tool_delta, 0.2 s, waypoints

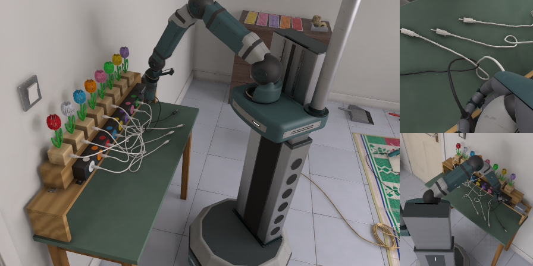R -194 879 1491, -25 64 73, -12 72 -68, 2, tips 18 34 106, 19 56 108, 7 45 63. Base. Camera 1040, 4 59 81, 100 -7 0

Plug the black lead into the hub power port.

R498500502500500500498t503527482i506475479m500500500 B500500500
